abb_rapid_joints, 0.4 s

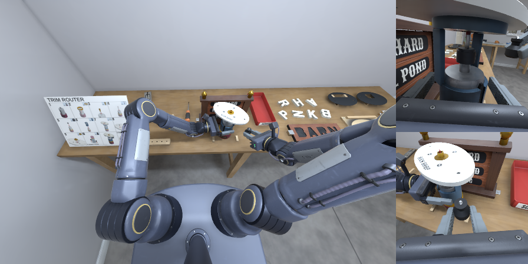R joints 18 11 -23 141 106 40 14, 397 -284 164, 78 29 -55, 36 -93 1, 30. L joints -6 78 14 85 98 50 12, 505 -212 105, 15 -99 -4, -99 -15 0, 104. Torso joints 587. Base. Head -3 56. Camera 44 -5 728, 55 -3 -83, -6 -100 0
T_ROB_R: MoveAbsJ [18.2,10.7,-23.5,141.0,106.3,40.5,13.8], vmax, fine, tool0;
T_ROB_R: g_MoveTo 30.0;
T_ROB_L: MoveAbsJ [-6.4,78.3,14.5,84.6,98.3,50.3,12.4], vmax, fine, tool0;
T_ROB_L: g_MoveTo 104.4;
Set_torso [587.0];
Set_base [0.0,0.0,0.0];
Set_head [-3.2,56.3];

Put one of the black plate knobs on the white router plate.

T_ROB_R: g_MoveTo 0.0;
T_ROB_L: MoveAbsJ [-6.4,78.4,14.4,84.5,98.2,50.3,12.5], vmax, fine, tool0;
T_ROB_L: g_MoveTo 51.8;
